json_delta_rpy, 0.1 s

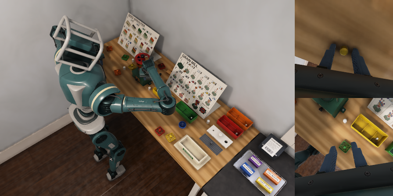R 421 -108 252, 22 27 -94, 78 -63 0, 33. L 344 468 14, 0 0 -100, 26 -97 0, 37. Base. Camera -228 -900 1371, 38 47 -79, 78 -63 0

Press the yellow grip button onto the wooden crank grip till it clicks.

{"left": {"grip": 0.02}}
